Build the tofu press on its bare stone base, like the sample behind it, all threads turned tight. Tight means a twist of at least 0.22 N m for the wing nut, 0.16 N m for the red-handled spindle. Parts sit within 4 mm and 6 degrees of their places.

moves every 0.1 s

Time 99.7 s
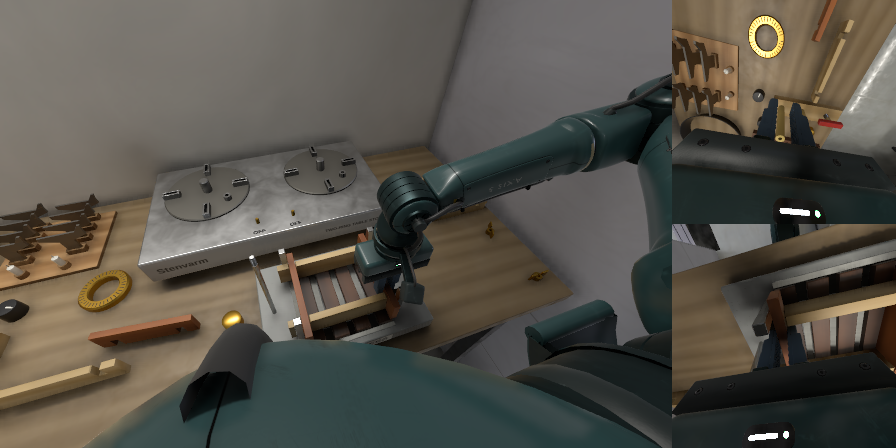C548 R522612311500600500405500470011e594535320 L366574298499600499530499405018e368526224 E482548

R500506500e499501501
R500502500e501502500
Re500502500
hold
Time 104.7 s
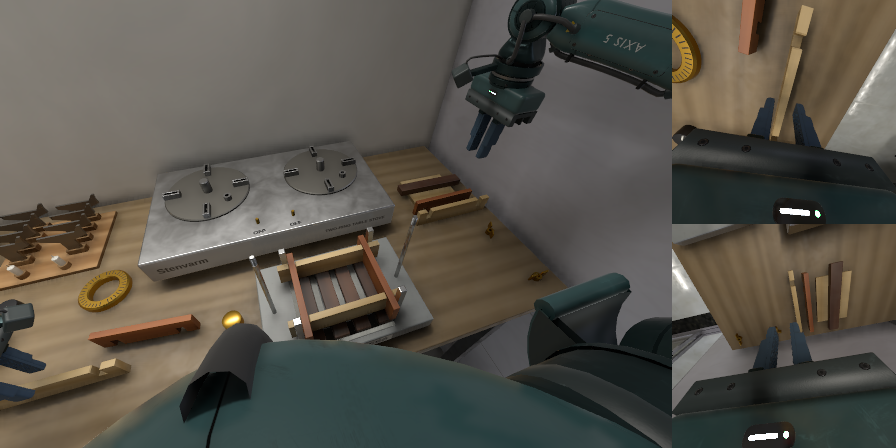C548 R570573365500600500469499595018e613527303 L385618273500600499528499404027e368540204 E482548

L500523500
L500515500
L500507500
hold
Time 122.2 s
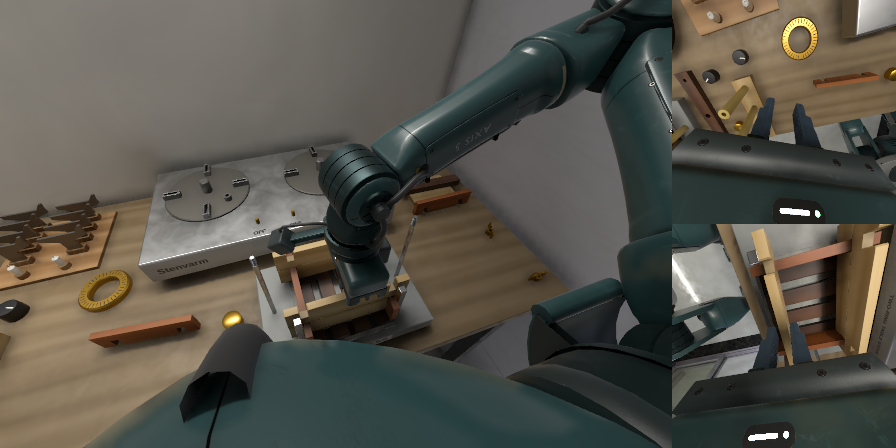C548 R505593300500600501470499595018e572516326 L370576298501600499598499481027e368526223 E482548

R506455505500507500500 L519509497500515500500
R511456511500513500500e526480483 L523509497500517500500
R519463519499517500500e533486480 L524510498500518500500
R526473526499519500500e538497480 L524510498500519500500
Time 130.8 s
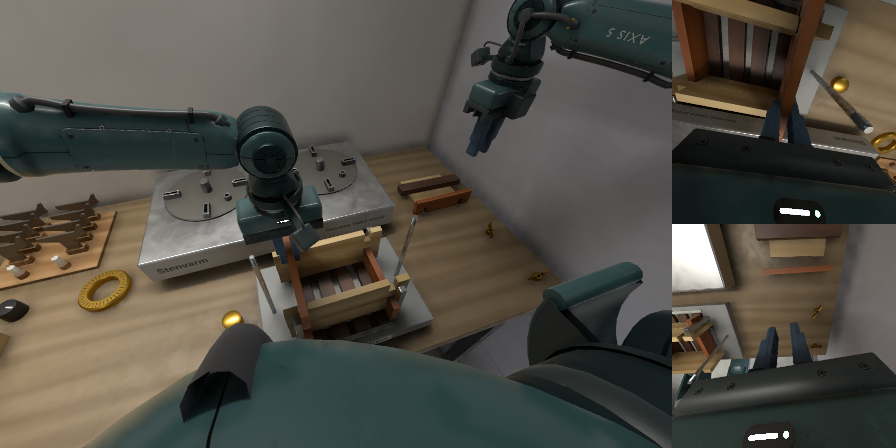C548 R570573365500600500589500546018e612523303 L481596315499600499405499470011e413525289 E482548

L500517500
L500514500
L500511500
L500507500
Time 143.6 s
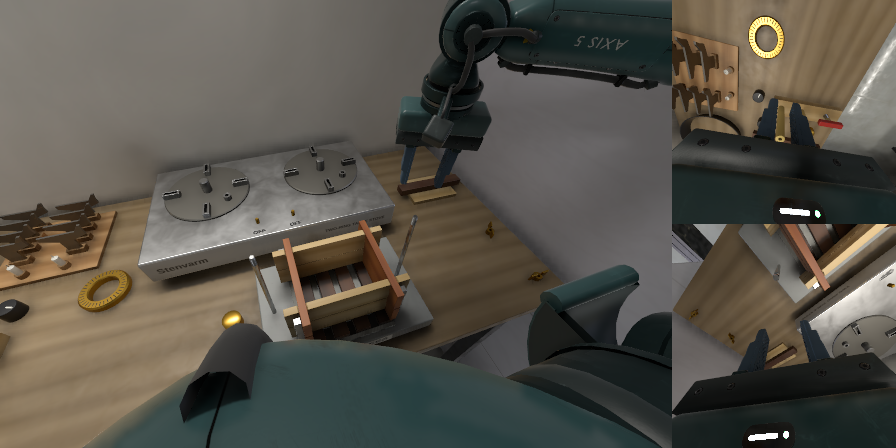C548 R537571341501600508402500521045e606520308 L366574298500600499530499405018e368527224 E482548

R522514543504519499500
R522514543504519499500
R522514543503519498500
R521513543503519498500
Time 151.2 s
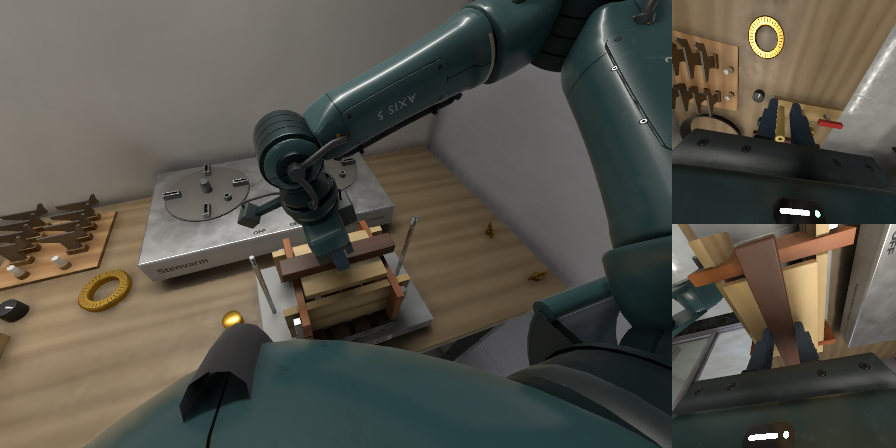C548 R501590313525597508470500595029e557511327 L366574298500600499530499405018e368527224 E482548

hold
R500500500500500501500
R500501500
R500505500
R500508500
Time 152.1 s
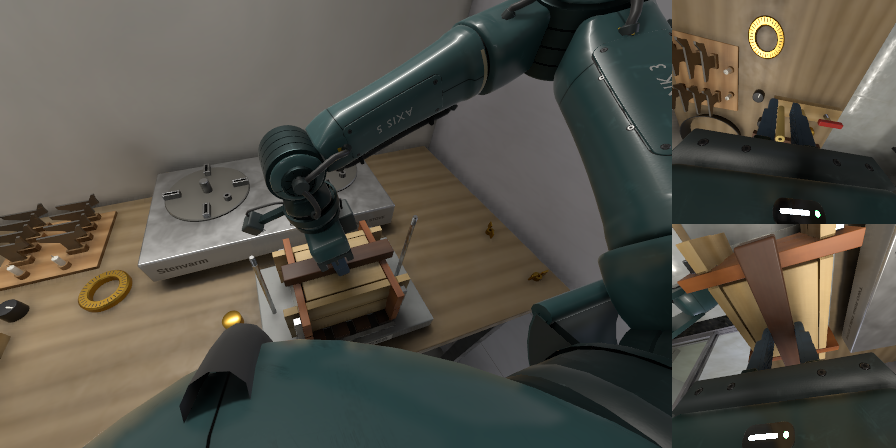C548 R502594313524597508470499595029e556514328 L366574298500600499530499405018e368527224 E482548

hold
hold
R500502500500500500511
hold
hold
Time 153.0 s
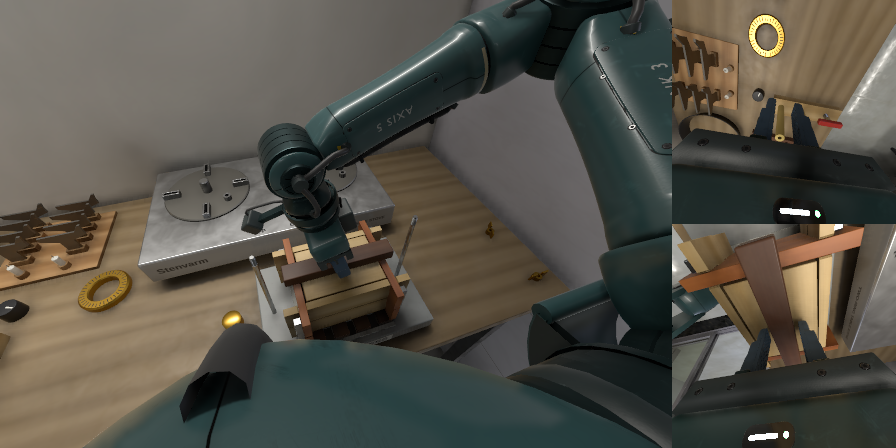C548 R502593313524597508470499595040e557513327 L365574298500600499532499405028e368527224 E482548

R502469501500502501500 L476489487500494500500
R507462504500506501500 L467487483500491500500e500498488
R514462510499513502500 L459488480500489500500
R522468516499517503500 L460496480500489500500
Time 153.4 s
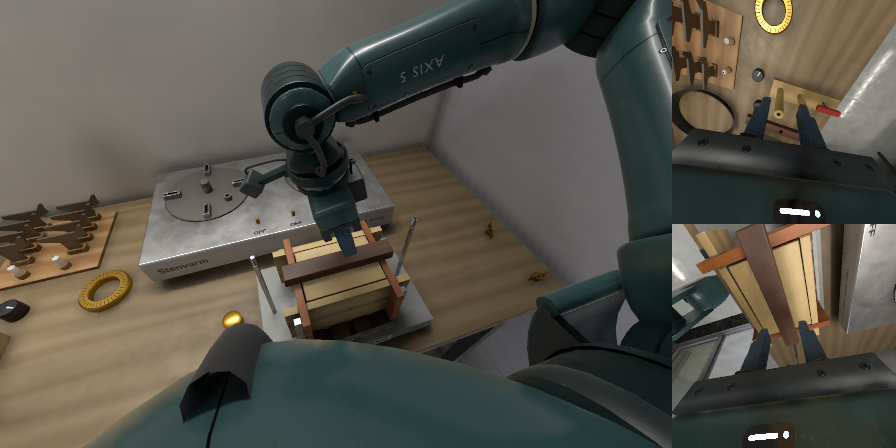C548 R505579315522597506480499598040e565507324 L352569292500600499543499410037e368527220 E482548

R530479522499518504500 L467511483500491500500
R534489525500518504500 L476524488500492500500
R537497527500518503500e542507486 L486533493500494501500
R537500528500518503500 L494531497500497501500
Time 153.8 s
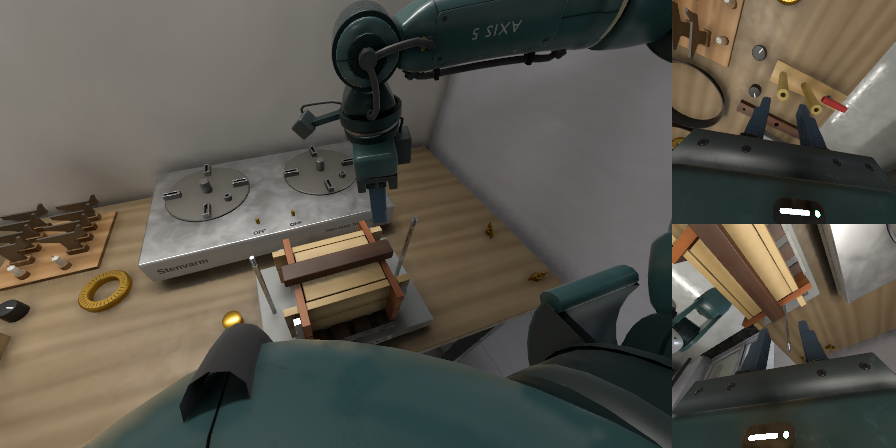C548 R519573326517598499506499600040e584509319 L341577286500600499554499416037e367530216 E482548

R537501528501518503500 L498522499
R537501528501519503500 L500513500
R537501527501519503500
R536501528501518503500 L500502500
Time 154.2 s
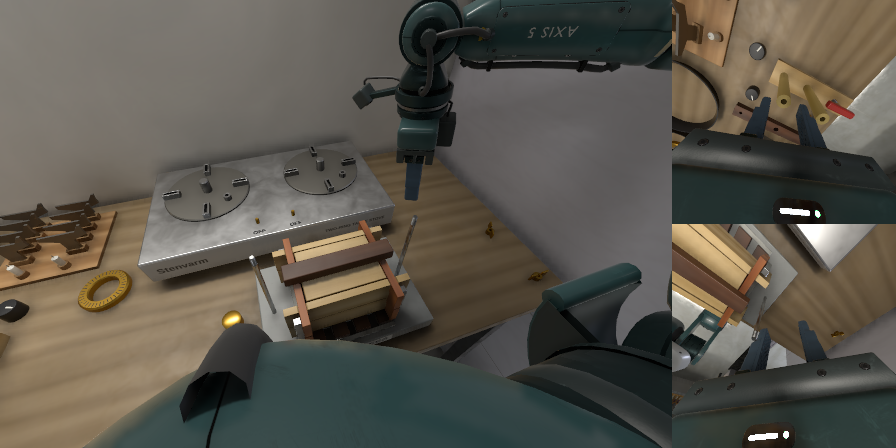C548 R534573338512599496534500594040e599515313 L341584286500600499554499416037e367532216 E482548

R537501528502518503500
R537501528502518503500e520509485
R536500528502518503500
R536500529503518503500
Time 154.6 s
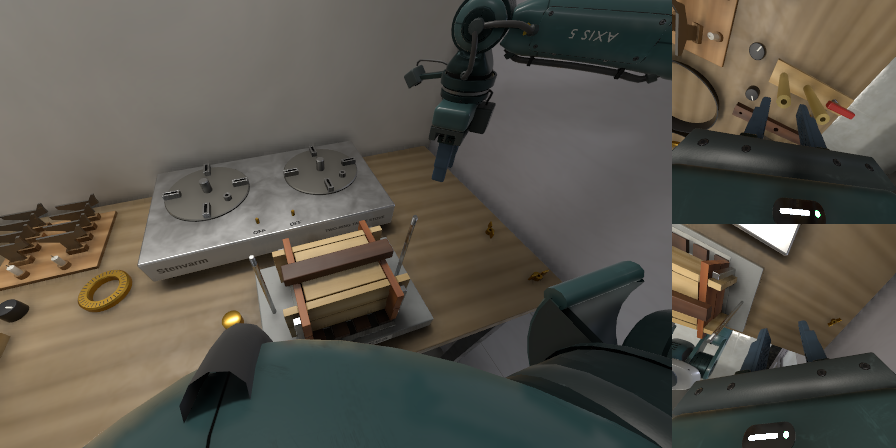C548 R550573350505600496558500582040e608519306 L340584286500600499554500416037e367532216 E482548

R537501529503518502500
R535501527503517502500
R532501524503515502500
R525500519502512502500
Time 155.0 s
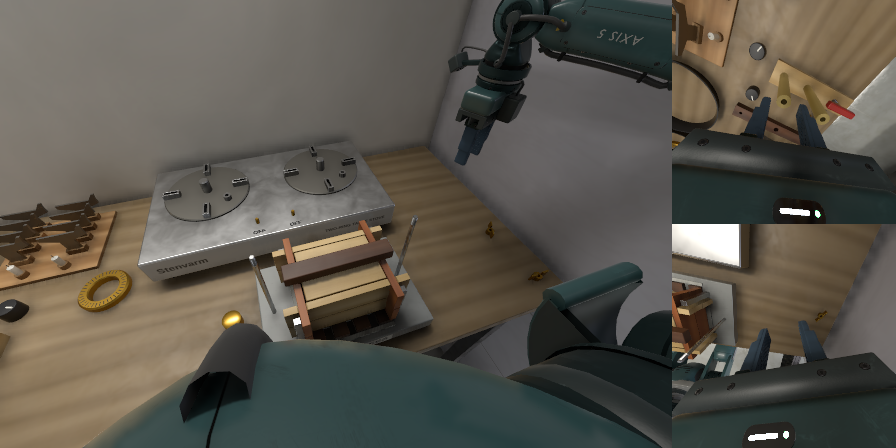C548 R565573361501600499576500565040e612523303 L340584286500600499554500416037e367532216 E482548

R516500513501508501500
R508500507501505500500
R503500503
hold
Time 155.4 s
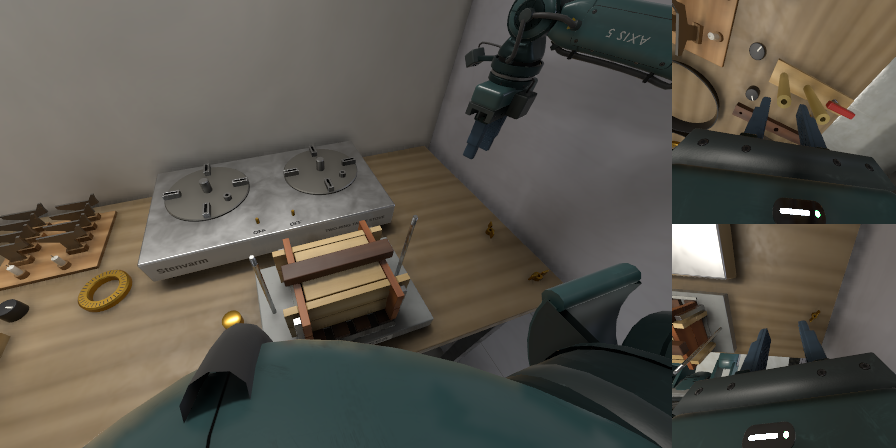C548 R570573365500600500581500558040e612524303 L341584286500600499554500416037e367532216 E482548

R500500500
hold
L500503500
L500508500
L500516500
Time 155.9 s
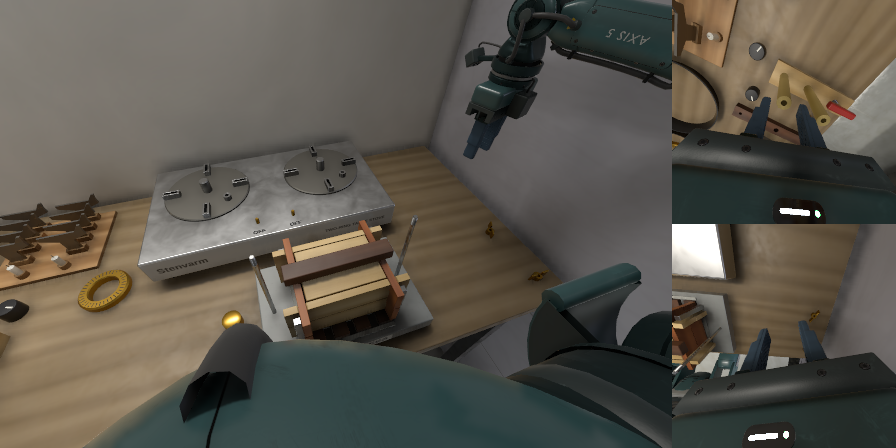C548 R570573365500600501581500558040e612524303 L341585286500600499554500416037e367532216 E482548

L500525500
L500526500
L500520500e500501501
L500511500e500498501
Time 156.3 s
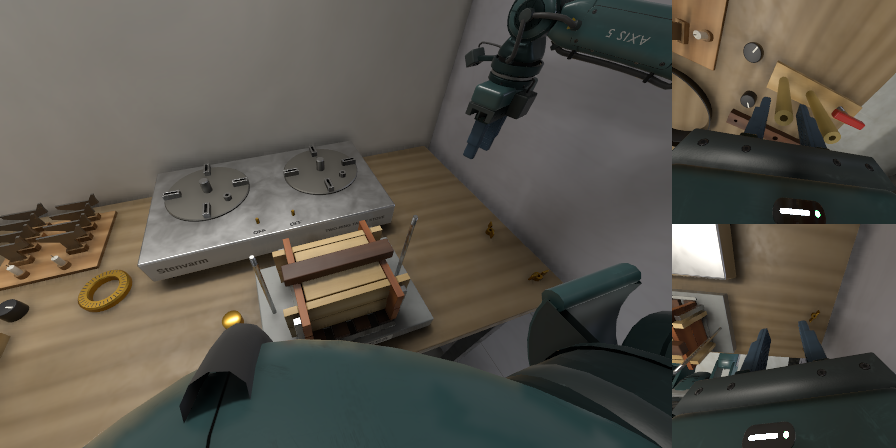C548 R570573365500600501581500558040e612524303 L341595286500600499554499416037e367534216 E482548

hold
L500501500
hold
L500500500500500500463
hold
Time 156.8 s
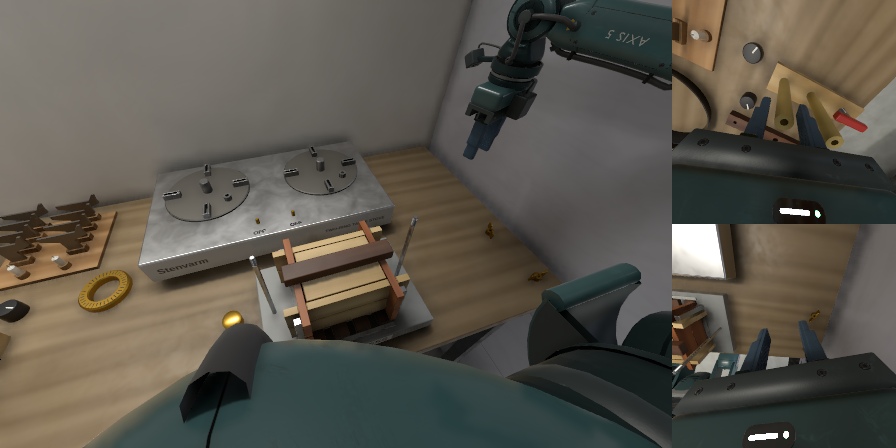C548 R570573365500600500581500558040e612524303 L341597286500600500554500416037e367534216 E482548

hold
hold
hold
hold
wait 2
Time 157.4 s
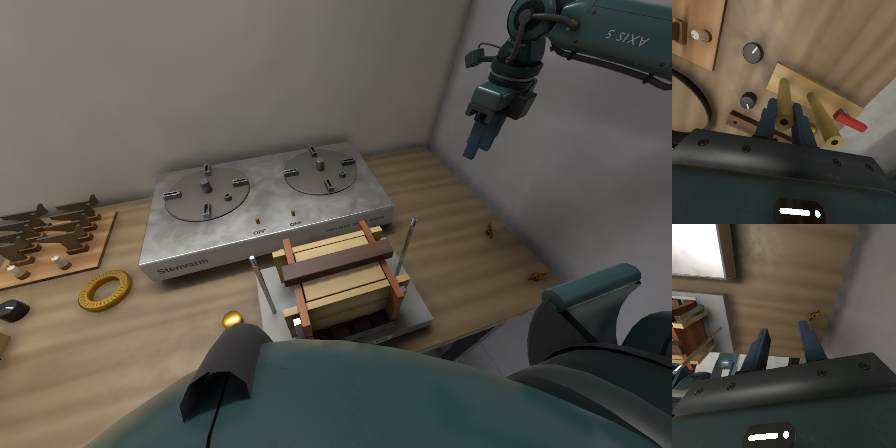C548 R570573365500600500581500558040e612524303 L341597286500600500554500416020e367534216 E482548

L500495500
L500487500
L500475500
L501464500
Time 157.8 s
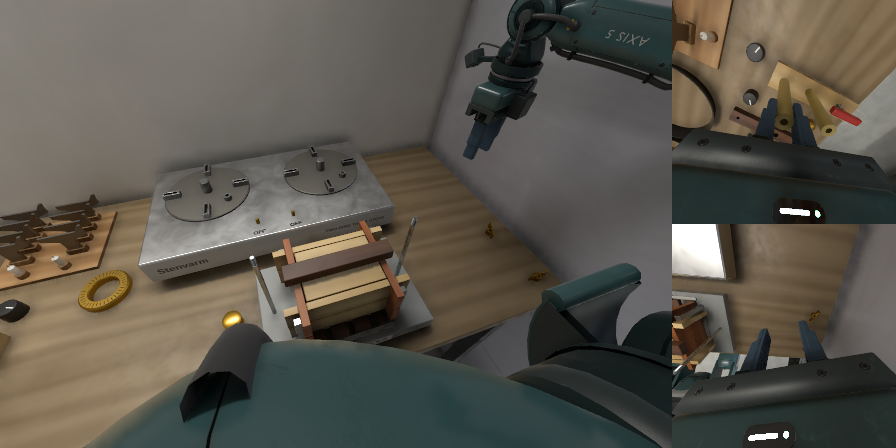C548 R570573365500600500581500558040e612524303 L341589286500600500554500416020e367533216 E482548

L506457501500505500500
L514455502500510500500
L528463504499514500500
L541473506499517500500
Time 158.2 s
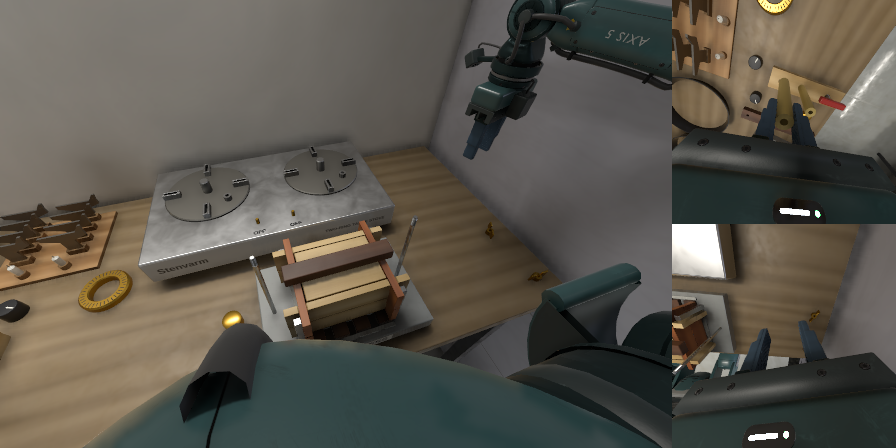C548 R570573365500600501581500558040e612524303 L349572287499600499540500408020e367530215 E482548

L548481506500518499500e501493499
L550484506500518499500
L551485507500518499500
L551485507500518499500
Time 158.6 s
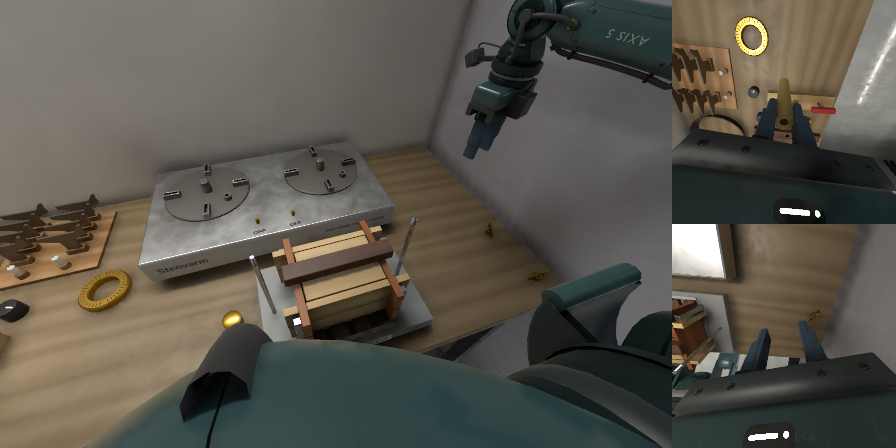C548 R570573365500600500581500558040e612524303 L370565290500600499514499401020e368527216 E482548

L551485507500519499500
L550486507500519500500
L550486507500518500500e504484518
L551485507500518499500e505482520
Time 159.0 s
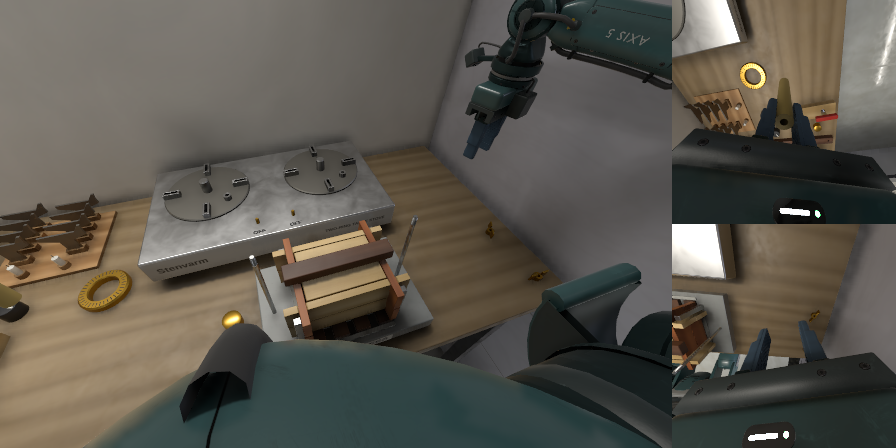C548 R570573365500600500581500558040e612524303 L392559292499600499487499401020e369522222 E482548

L551484507500518499500e506482522
L551486507500518500500e508482526
L551486507500518500500e510481528
L550485507500518499500e513480529
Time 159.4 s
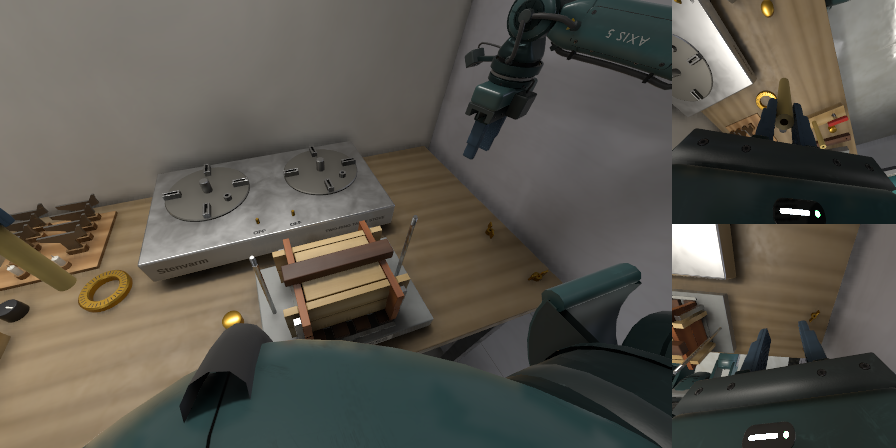C548 R570573365500600501581500558040e612524303 L413553295499600499461499408020e372515233 E482548

L550485507500519499500e515480530
L550484507500519499500e518480531
L550485507500518500500e521480532
L550485507500518500500e524481532
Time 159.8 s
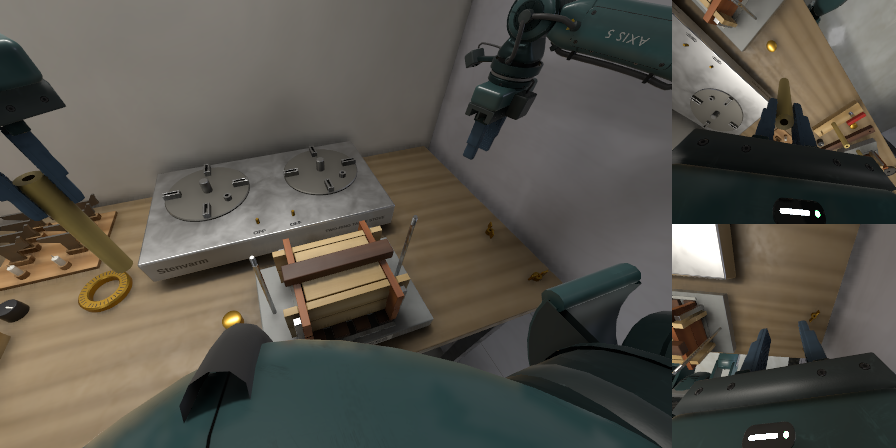C548 R570573365500600500581500558040e612524303 L435546298499600499437499422020e380506246 E482548

L551485507500518499500e527482532
L551485507500518499500e530483531
L550485507500518500500e532484530
L549486507500518500500e534486529
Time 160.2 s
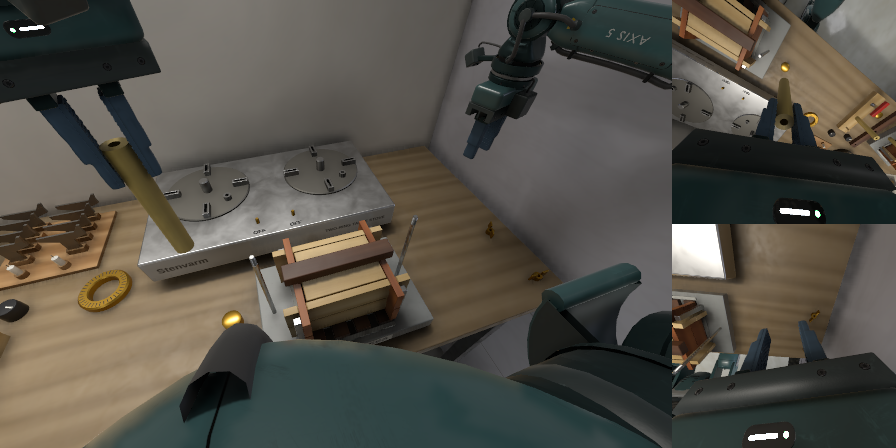C548 R570573365500600501581500558040e612524303 L456539301499600499419498442020e393498260 E482548

L545492506500516499500e531490525
L539501505500514499500e527495521
L526514504500511500500
L515525503500508500500
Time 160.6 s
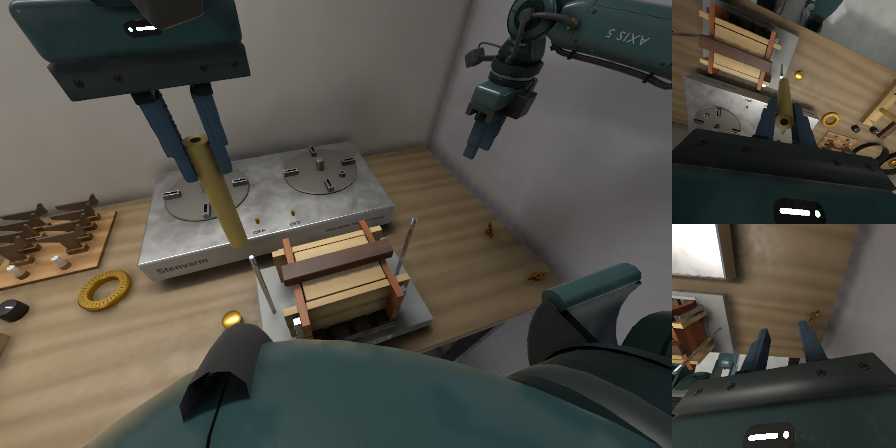C548 R570573365500600500581500558040e612524303 L471542303499600499409498459020e404496269 E482548

L505524501500505499500
L501517500
L500509500501500500500
L500504500
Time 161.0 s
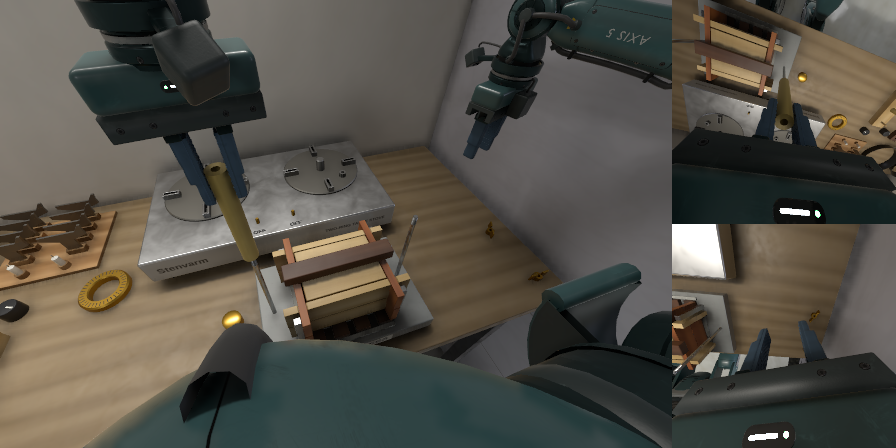C548 R570573365500600501581500558040e612524303 L472548303499600499408499461020e404499272 E482548

hold
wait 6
L500501500
L500502501
L500504501
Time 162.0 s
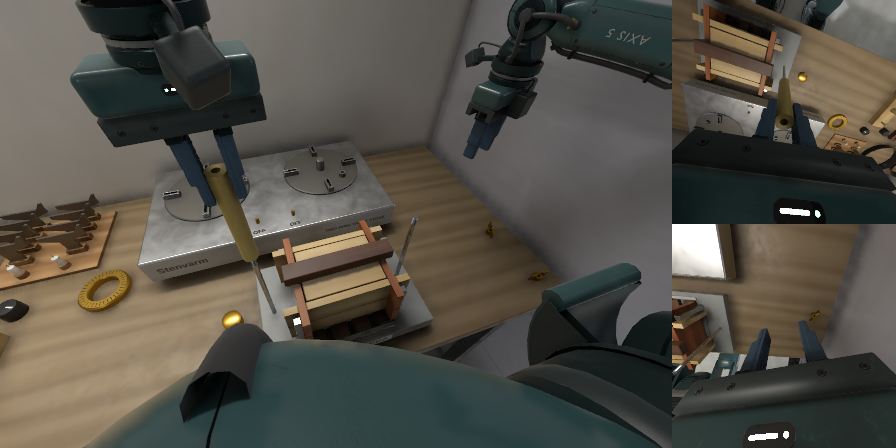C548 R570573365500600501581500558040e612524303 L471549303499600500408499461020e403500272 E482548

L500505500
L500507500
L500508500e499500500
L500509500
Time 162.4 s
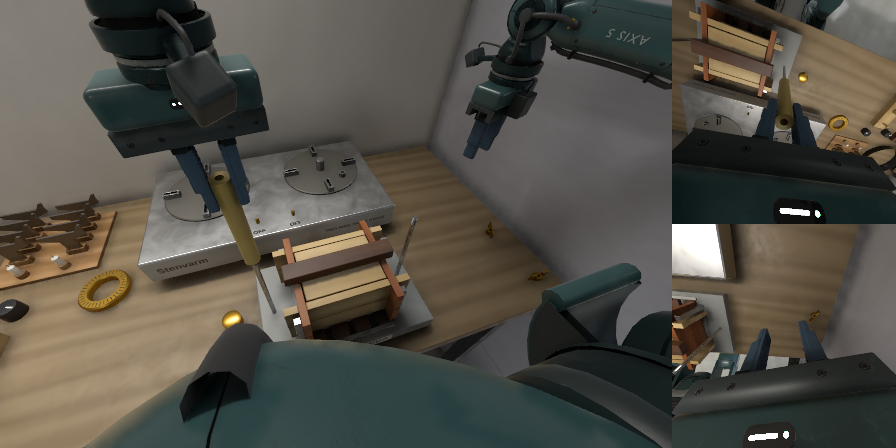C548 R570573365500600501581500558040e612524303 L471552303499600500408499461020e403500272 E482548

L500509499
L500508500
L500506500
L500503500
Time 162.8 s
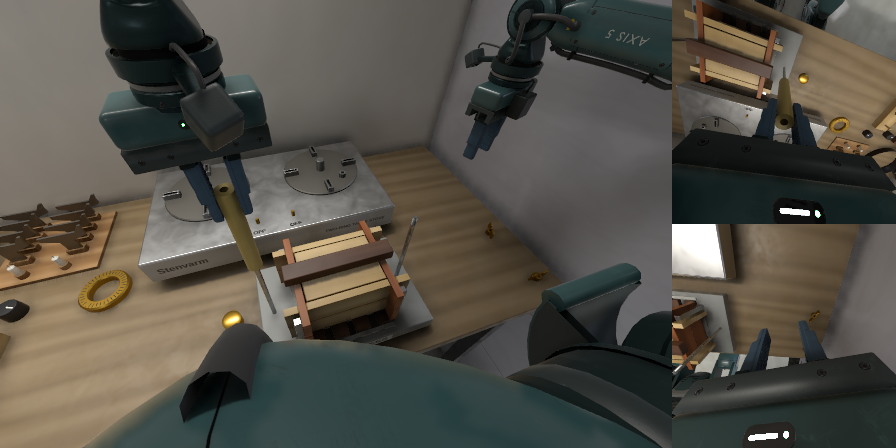C548 R570573365500600500581500558040e612524303 L471555303499600499408499461020e403502273 E482548

hold
hold
L500506500
L500514500
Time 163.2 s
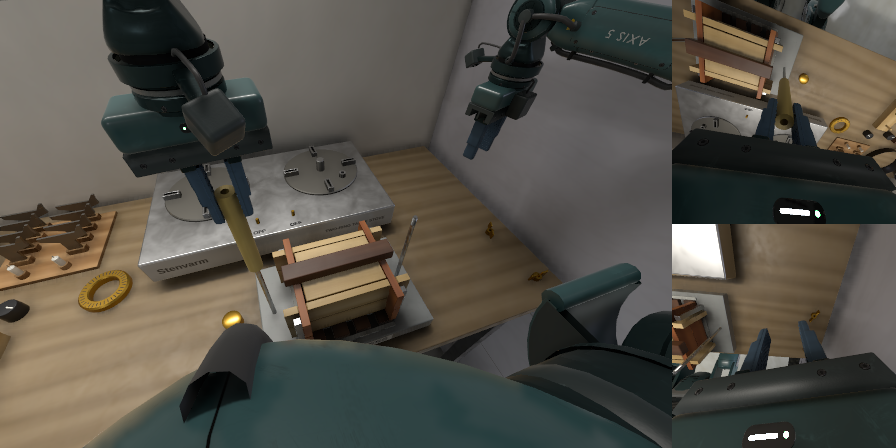C548 R570573365500600500581500558040e612524303 L471556303499600500408499461020e403502273 E482548

L500527500
L499538500e497514506
L500546500e498517508
L500548500e499520510
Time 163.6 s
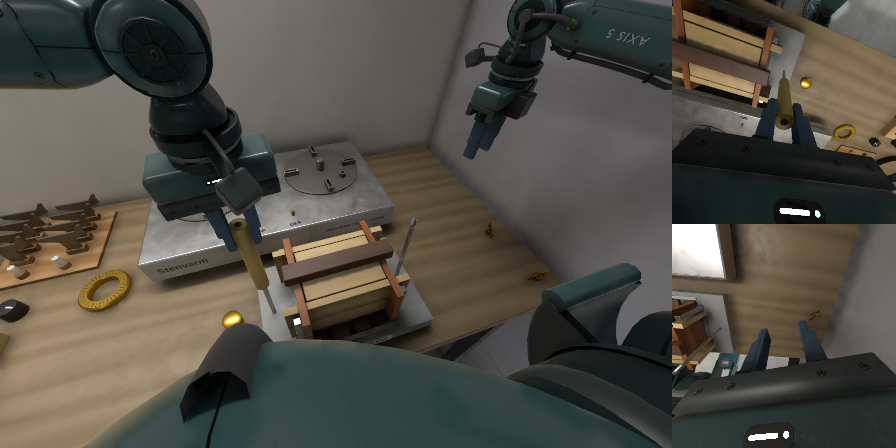C548 R570573365500600500581500558040e612524303 L471571303500600499408499461020e402508276 E482548

L500548500e500521510
L500545500e501520509
L500536500e500517507
L500526500e502512506
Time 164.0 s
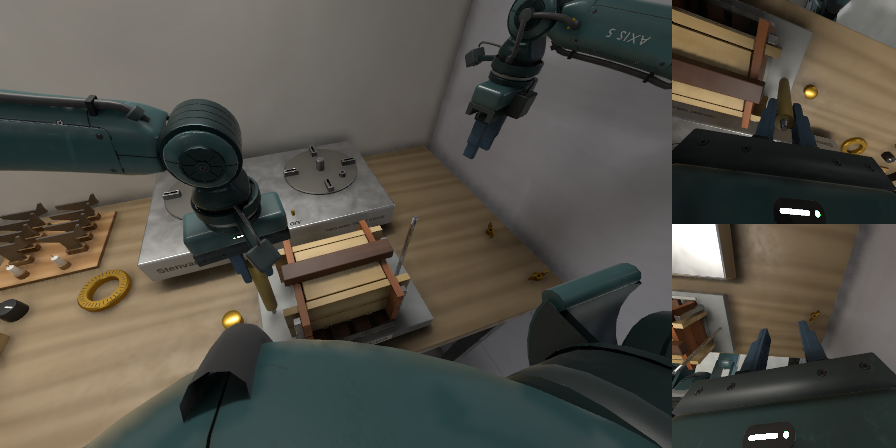C548 R570573365500600500581500558040e612524303 L471590303500600499408499461020e402516280 E482548

L500518500
L500513500
L500507500
hold
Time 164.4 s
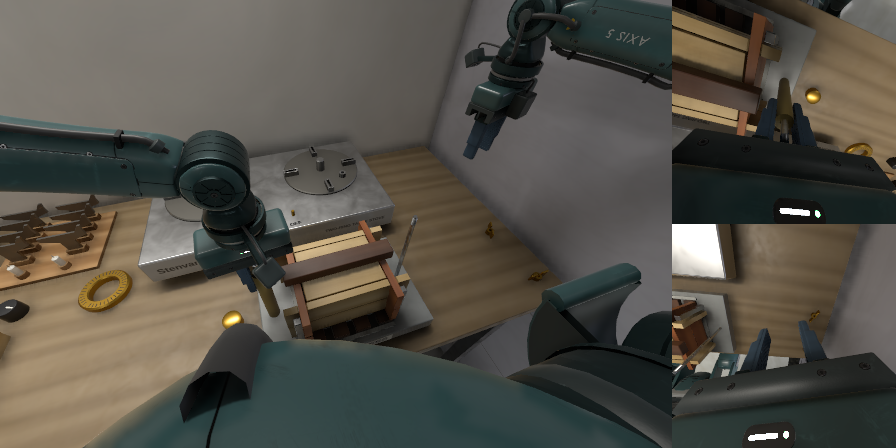C548 R570573365500600501581500558040e612524303 L471595303500600500408499461020e403519281 E482548

hold
hold
L500502500500500500511
hold
hold
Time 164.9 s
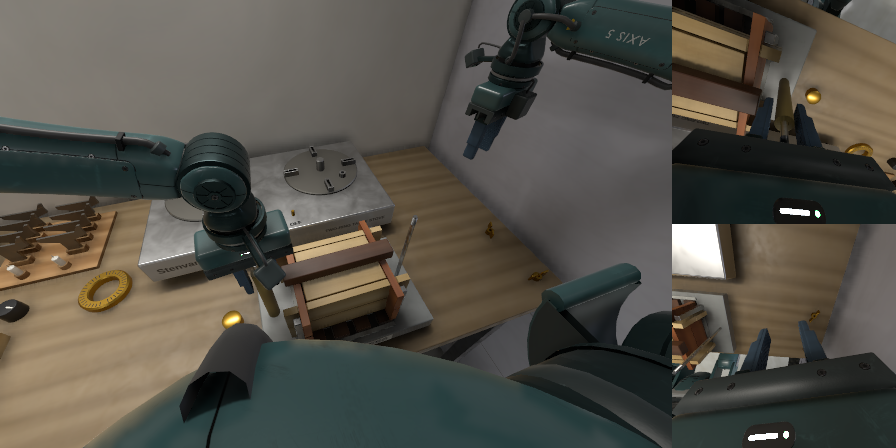C548 R570573365500600500581500558040e612524303 L471596303500600500408499461031e403519281 E482548

hold
L500496500
L500491500
L500481500
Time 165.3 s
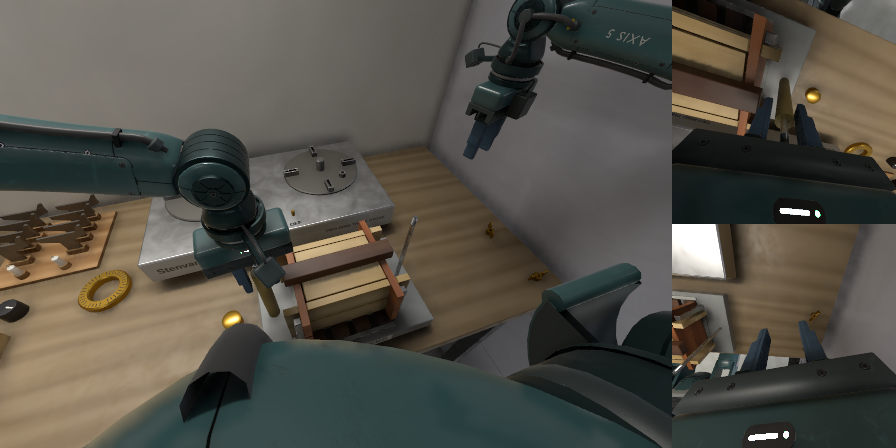C548 R570573365500600500581500558040e612524303 L471594303500600500408499461031e402519281 E482548

L500468500
L497459500500499500505
L493455499501499500500e494477485
L483462496502498501500e487479480
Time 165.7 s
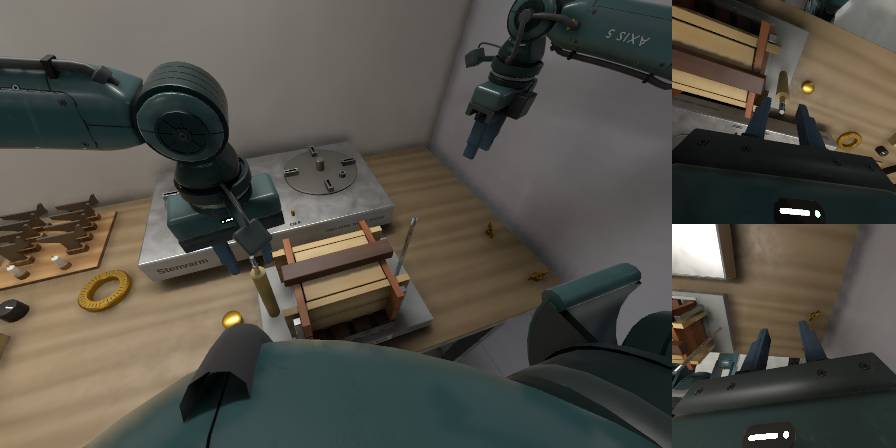C548 R570573365500600500581500558040e612524303 L470578303500600500408500460036e400511277 E482548

L470475492503496502500e477488474
L457487489503495502500e467497466
L450495487504495502500e463503460
L447499486504495502500e464507456
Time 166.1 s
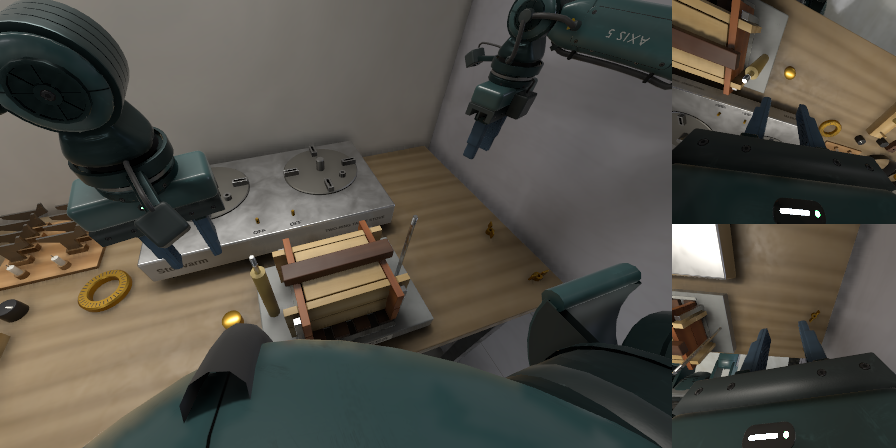C548 R570573365500600500581500558040e612524303 L454571299497600506411500455036e388509263 E482548

L446500486504495503500e466510453
L446500486504495503500
L447500486504495503500
L446500486504495503500
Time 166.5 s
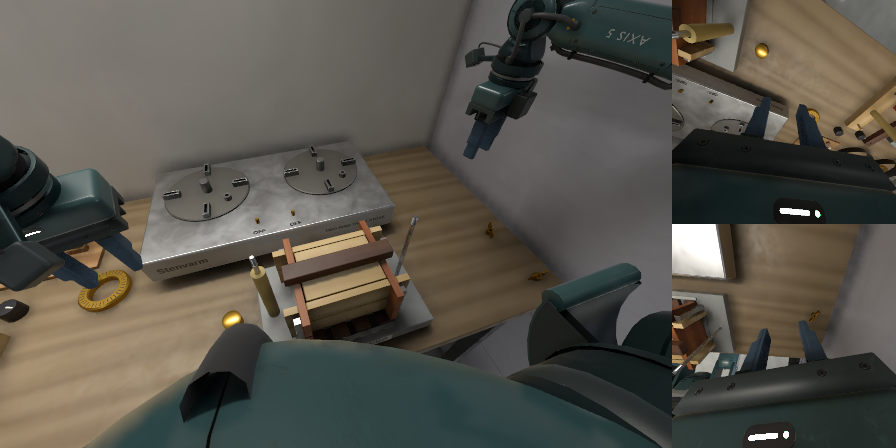C548 R570573365500600500581500558040e612524303 L431571293493599512414500448036e374515241 E482548

L446499486504495504500
L446499486504495504500
L447499486504495503500
L446500486504495503500
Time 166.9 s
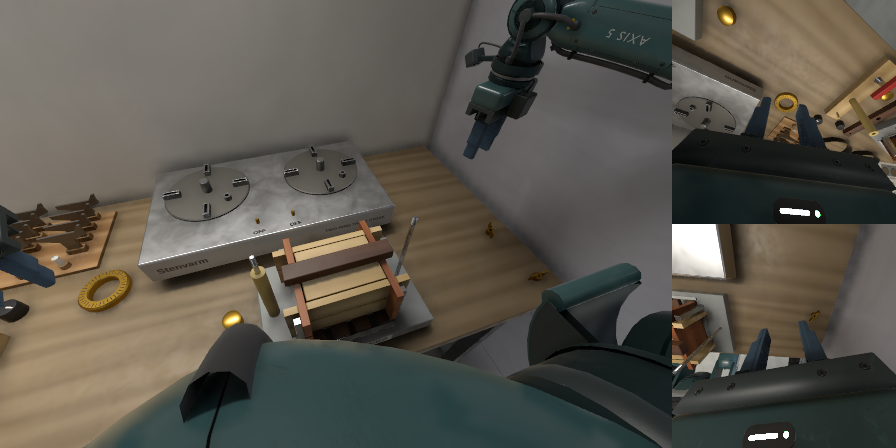C548 R570573365500600500581500558040e612524303 L408570287488598517418500442036e368526219 E482548

L446500486504495504500
L446499486504495504500
L446499486504495504500
L446499486503494504500
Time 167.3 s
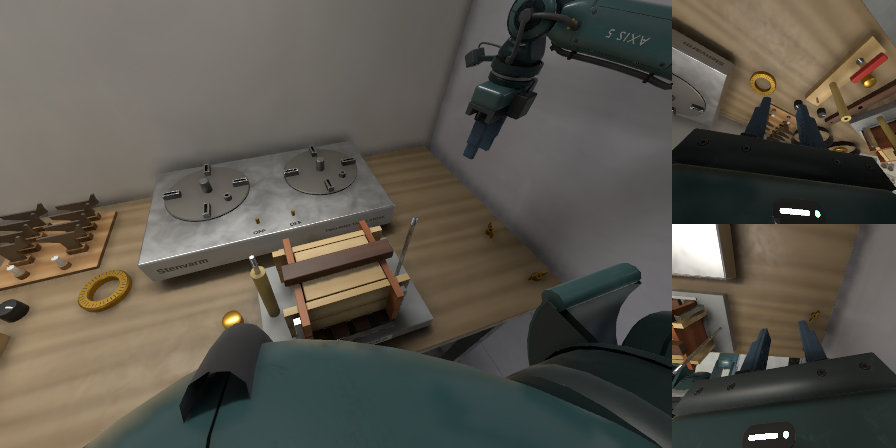C548 R570573365500600500581500558040e612524303 L385570281482596522423500437036e369537201 E482548

L446499486503494504500
L446499486504495504500e509517476
Re500497500 L446499486504495504500e507517480
L449502486503495504500e507515485
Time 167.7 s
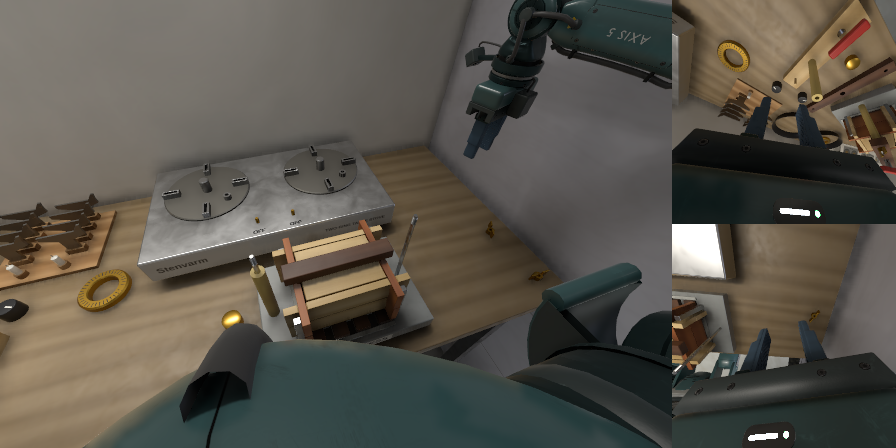C548 R570573365500600500581500558040e612523303 L362570275475593526428500431036e373544190 E482548

L452507488503495504500
L462516490503496503500
L476525494502497503500
L488528497501498502500
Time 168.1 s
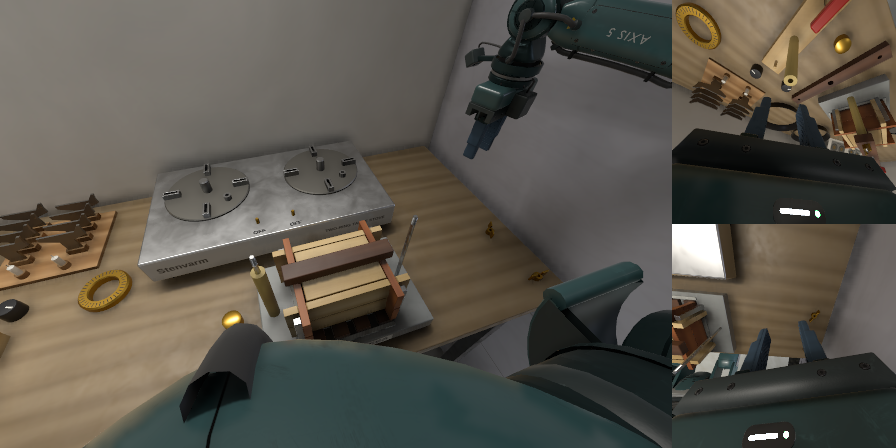C548 R570573365500600500581500558040e612523303 L346576271470591527432500427036e375547185 E482548

L496522499501499501500
L500513500
L501506501
hold
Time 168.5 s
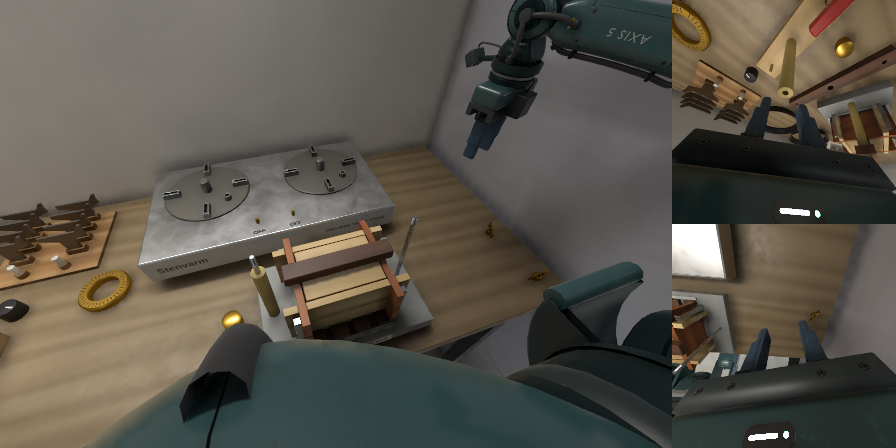C548 R570573365500600501581500558040e612523303 L345583271469591528433500426036e376548183 E482548

hold
L500500500
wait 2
L501506500
L501512500
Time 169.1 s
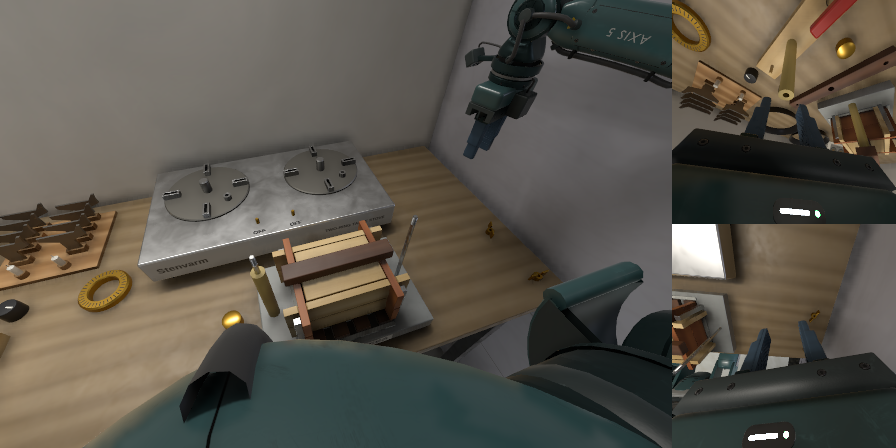C548 R570573365500600501581500558040e612523303 L345585271469591528433500426036e376548183 E482548

L500521500e502505498
L500526500
L500523500
L501516500
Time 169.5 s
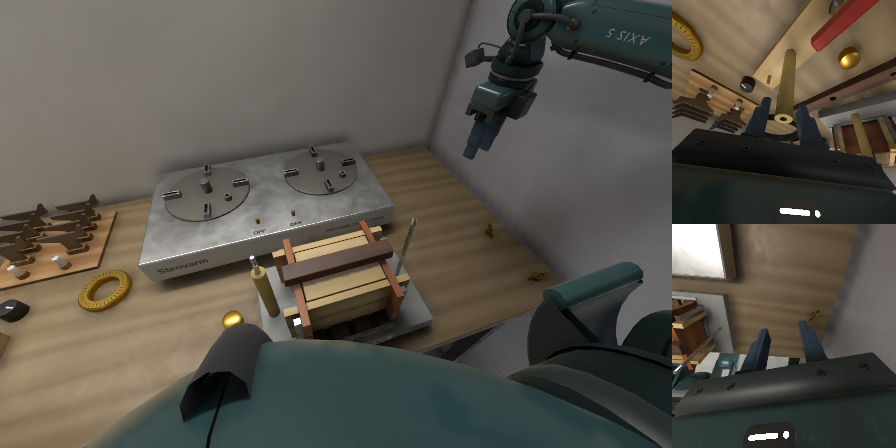C548 R570573365500600501581500558040e612523303 L345594271469591528433500426036e377549182 E482548

L500508500
hold
hold
L500500500500500500464
hold
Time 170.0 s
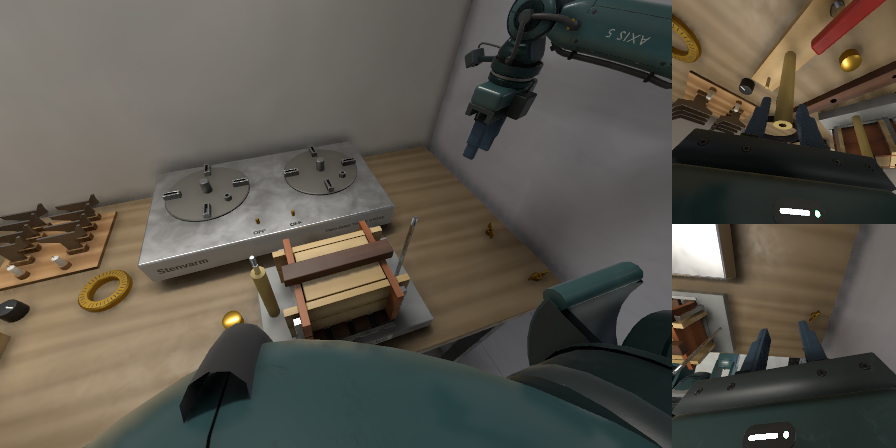C548 R570573365500600500581500558040e612523303 L345595271469591528433500426036e377549182 E482548

hold
hold
hold
hold
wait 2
